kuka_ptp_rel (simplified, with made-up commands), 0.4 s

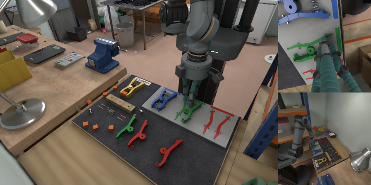R joints 35 -79 27 130 -6 26 98, 393 106 43, 0 0 -100, -88 -48 0, 18. Torso joints 765. Base. Camera 902 260 529, -59 -48 -65, -59 81 -7

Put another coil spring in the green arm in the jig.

PTP_REL {A1 0.04, A2 -0.36, A3 1.42, A4 0.11, A5 0.45, A6 -1.77, A7 0.78}
GRIP(9.0)
